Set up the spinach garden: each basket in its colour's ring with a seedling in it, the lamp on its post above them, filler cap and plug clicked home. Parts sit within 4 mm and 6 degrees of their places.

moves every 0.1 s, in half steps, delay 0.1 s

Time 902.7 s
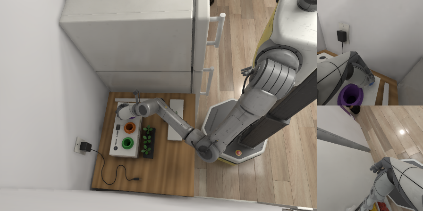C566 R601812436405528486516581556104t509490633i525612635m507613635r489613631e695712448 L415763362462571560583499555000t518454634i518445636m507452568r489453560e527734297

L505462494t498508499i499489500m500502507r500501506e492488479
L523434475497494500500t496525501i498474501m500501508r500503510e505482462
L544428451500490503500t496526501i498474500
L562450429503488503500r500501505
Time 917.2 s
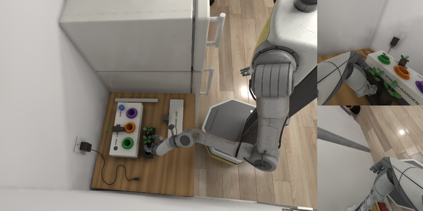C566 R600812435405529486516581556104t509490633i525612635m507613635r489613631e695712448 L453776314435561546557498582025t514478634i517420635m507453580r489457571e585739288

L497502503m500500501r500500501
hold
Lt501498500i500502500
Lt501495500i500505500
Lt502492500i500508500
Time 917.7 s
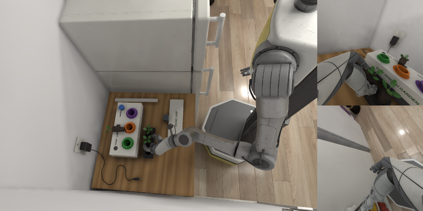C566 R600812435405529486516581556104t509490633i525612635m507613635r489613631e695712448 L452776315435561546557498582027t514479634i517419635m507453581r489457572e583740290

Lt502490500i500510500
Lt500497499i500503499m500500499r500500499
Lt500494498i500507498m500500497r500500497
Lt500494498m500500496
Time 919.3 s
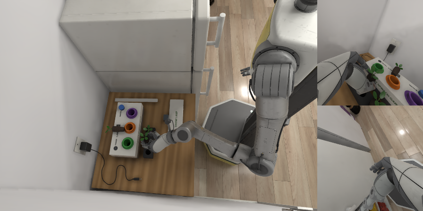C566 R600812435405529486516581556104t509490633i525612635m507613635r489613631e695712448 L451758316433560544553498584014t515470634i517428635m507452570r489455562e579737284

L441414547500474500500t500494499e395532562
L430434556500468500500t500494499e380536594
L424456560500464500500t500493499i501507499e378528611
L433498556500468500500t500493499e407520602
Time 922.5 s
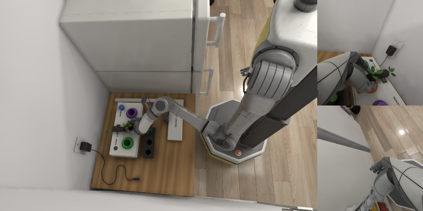C566 R600812435405529486516581556104t509490633i525612635m507613635r489613631e695712448 L428763332422560517519498598014t515470634i517428635m507452569r489454561e550747312

Lt500501500
Lt500501500i500500499
L503498500t500501500i500499500
Lt499505500i500495500m500500501
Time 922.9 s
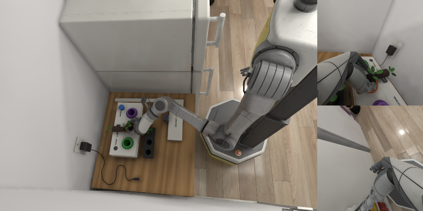C566 R600812436405529486516581556104t509490633i525612635m507613635r489613631e695712448 L428763332422561516519499598017t515472634i517427635m507452569r489454561e550747312

Lt499507500i500493500m500501505r500501505
Lm500501507r500502507
Lm500501507r500502507
Lm500500505r500501505
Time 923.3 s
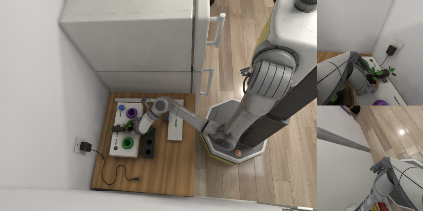C566 R600812436405529486516581556104t509490633i525612635m507613635r489613631e695712448 L429763332422561516519499598026t514478634i517420635m507453574r489456566e550747312

Lm500500503
Lm500500502
hold
hold
L517488496
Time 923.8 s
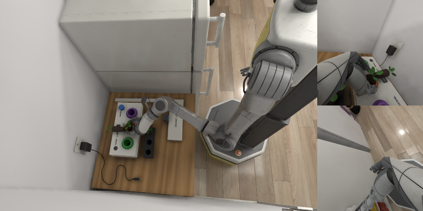C566 R600812436405529486516581556104t509490633i525612635m507613635r489613631e695712448 L429763332422561516519499598027t514479634i517419635m507453580r489457571e550747312

L532474491t500502500i500498500
L548464489
L556462489e541502478
L576472485e561500474
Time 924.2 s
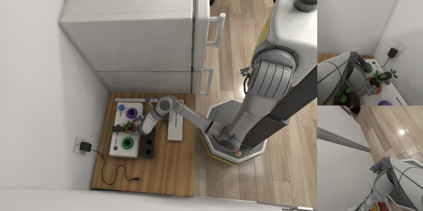C566 R600812436405529486516581556104t509490633i525612635m507613635r489613631e695712448 L436758330422561516519498598029t513481634i517418635m507453580r489457571e554747311

L591486483501500501500e584498473
L601508484e601496475
L600526485e604492475
L586542489
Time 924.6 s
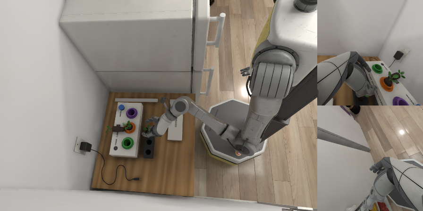C566 R600812435405529486516581556104t509490633i525612635m507613635r489613631e695712448 L455756327422560517519498598030t513481634i517418635m507453580r489457571e570747306

L563546493500502500500
L534544498
L510534501
L496522502
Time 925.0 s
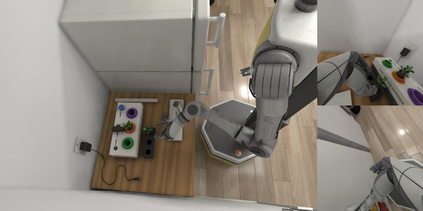C566 R600812435405529486516581556104t509490633i525612635m507613635r489613631e695712448 L466765326422560517520498598030t513481634i517417635m507453580r489457571e586745303

hold
L497502500
hold
hold
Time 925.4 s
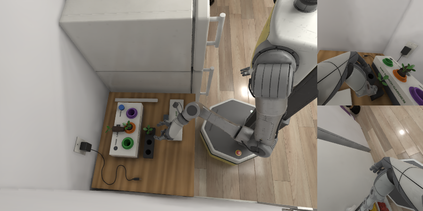C566 R600812435405529486516581556104t509490633i525612635m507613635r489613631e695712448 L465767326422560517520498598030t513481634i517417635m507453580r489457571e586745304

hold
hold
L496500502
hold
hold
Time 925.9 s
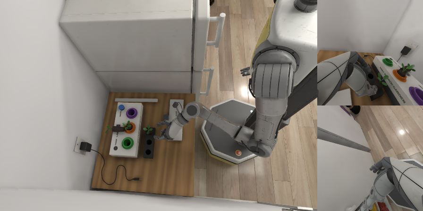C566 R600812435405529486516581556104t509490633i525612635m507613635r489613631e695712448 L465767326422560517520498598030t513481634i517417635m507453580r489457571e586745304

hold
L483514504e483502501
L466526507503498500500e468506506
L455534511
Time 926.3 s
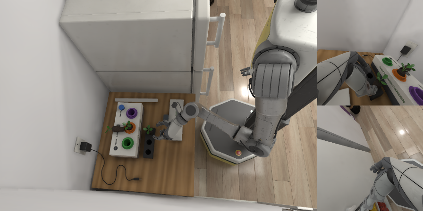C566 R600812435405529486516581556104t509490633i525612635m507613635r489613631e695712448 L463769327422560517520498598030t513481634i517417635m507453580r489457571e585745304

L455534511t500498500i499501500
L464528510t500496500i500503500
L475520507t501492499i501507499m500500497r500499498
L486510504t500499500i500501500m500500501r500500501
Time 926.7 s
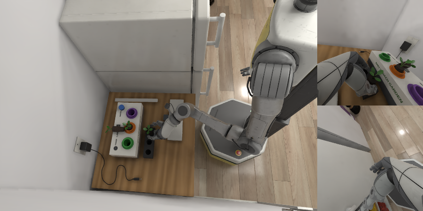C566 R600812436405529486516581556104t509490633i525612635m507613635r489613631e695712448 L454775329422560517519497598026t514478634i516420635m507453580r489457571e577747307

Lt500502500m500500501r500500501
hold
Lt500499500i500501500
Lt501495500i500505500
Lt501491500i500508500
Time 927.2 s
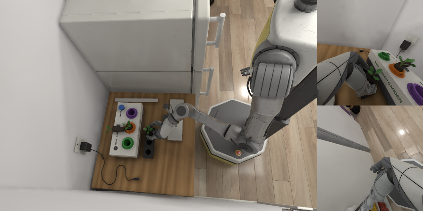C566 R600812435405529486516581556104t509490633i525612635m507613635r489613631e695712448 L453776329422560517519497598026t514478634i516420635m507453580r489457571e575747308

Lt501494500i500510500
Li500503499m500500499r500500499
Lt500494499i501505499m500500497r500500497
Lm500500496r500500497
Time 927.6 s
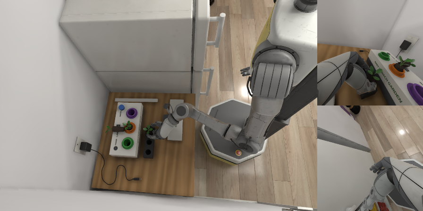C566 R600812435405529486516581556104t509490633i525612635m507613635r489613631e695712448 L453776329422560517519497598015t515472634i516428635m507453580r489457571e575747308

Lt501493498i501506499r500500497
Lt500493499m500500497r500500497
Lt500494499i500507499m500500497r500500497
Lt500494499m500500497r500500497
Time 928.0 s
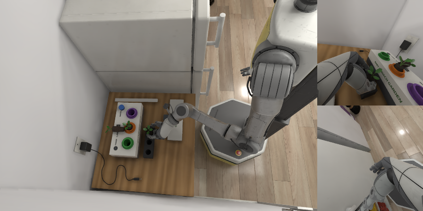C566 R600812435405529486516581556104t509490633i525612635m507613635r489613631e695712448 L453776329422560517519497598013t515470634i517428635m507453576r489456567e575747308

L500496500t500494499m500500497r500499497
L501478501
L500456503t500493498m500499498r500499498e495498493
L496428504500502500500e487500491
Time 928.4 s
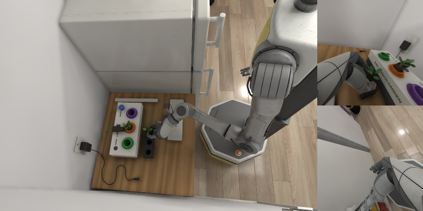C566 R600812435405529486516581556104t509490633i525612635m507613635r489613631e695712448 L453775329422560517519497598014t515470634i516428636m507453572r489456563e575747308

L490406508e477500495
L480396519500504500500e461504508
L468396533499508501500e440504516
L454404545497510500500t500494499m500500499r500499500e422504524
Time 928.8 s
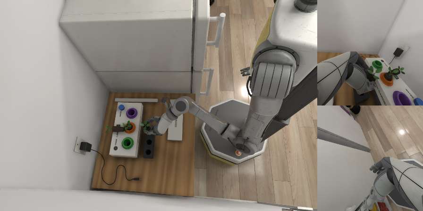C566 R600812435405529486516581556104t509490633i525612635m507613635r489613631e695712448 L452757331422560519521496598014t515470634i516428636m507452571r489455562e570747307

L443414557499512499500e408500533
L431436567500514500500e404496537
L427462572499514501500e413492537
L439504561499512501500e443494527
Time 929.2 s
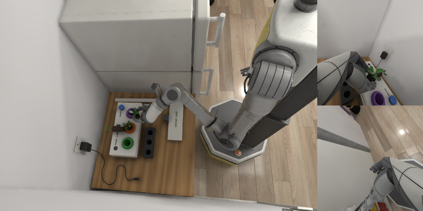C566 R600812436405529486516581556104t509490633i525612635m507613635r489613631e695712448 L440740343424560525530497596014t515470634i516428636m507452570r489454562e552747314

L456538546500510500500t500494498e474496514
L477550525t500494498e497500503
L492540509501504501500t500494498
L501526501t500494499
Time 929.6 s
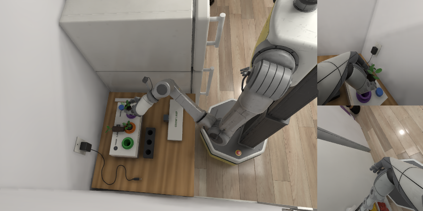C566 R600812436405529486516581556104t509490633i525612635m507613635r489613631e695712448 L430744353426561530536498593014t515470634i516428636m507452570r489454562e544746318

L503512500t499494499
Lt499494499
L501502499t499493499
Lt499493499
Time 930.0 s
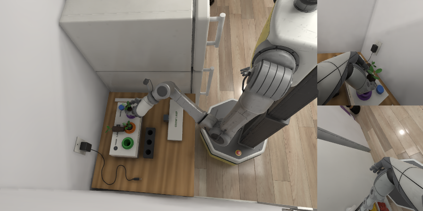C566 R600812436405529486516581556104t509490633i525612635m507613635r489613631e695712448 L430748353426560531537498593014t515470634i516428636m507452570r489454562e545747317

Lt499494498
Lt499494498i501506498
Lt499494498
L503498500t499493499
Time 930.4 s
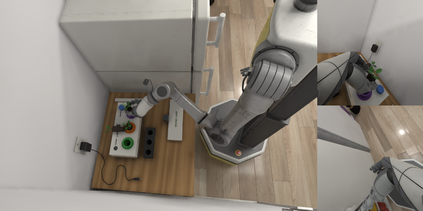C566 R600812436405529486516581556104t509490633i525612635m507613635r489613631e695712448 L430748353426560531537498593014t515470634i516429635m507452570r489454562e545747317

L504498498t499493499
Lt499493499
Lt499494499
Lt499494499
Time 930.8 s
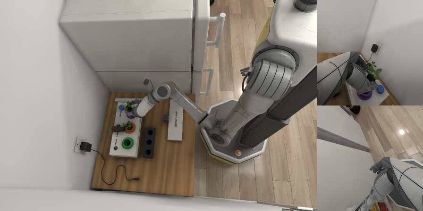C566 R600812436405529486516581556104t509490633i525612635m507613635r489613631e695712448 L430748353426560531537498593014t515470634i516428635m507452570r489454562e546747317

Lt499493498
L500506500t499493498
L499520499t499493498
L497536497499500499500t499494499
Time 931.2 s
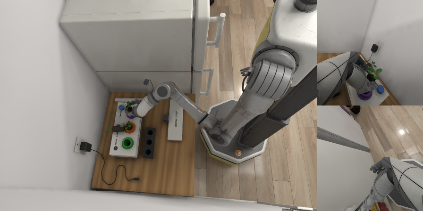C566 R600812436405529486516581556104t509490633i525612635m507613635r489613631e695712448 L430748353426560531537498593014t515470634i516428635m507452570r489454562e546747317

L499546499t499494499
L500548500t499494499e508502494
L500540500t499493498
L501530499t499493498
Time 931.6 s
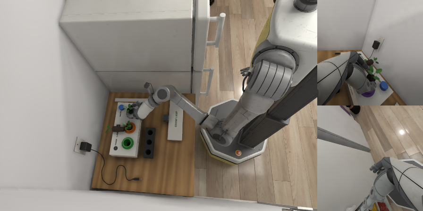C566 R600812436405529486516581556104t509490633i525612635m507613635r489613631e695712448 L429757353427561530537498593014t515470634i516428635m507452570r489454562e547747317

L503520500t499493498
L503512500t500497499i501503499
L501504499t500500501i500501500
Lt500501500i500499500
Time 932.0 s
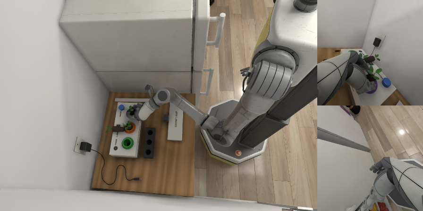C566 R600812436405529486516581556104t509490633i525612635m507613635r489613631e695712448 L429762353427561530537498593014t515470634i516428635m507452570r489454562e548747317

hold
Lt500501500i500499500
Lt500501500i500499500
Lt499505500i500495500m500500501
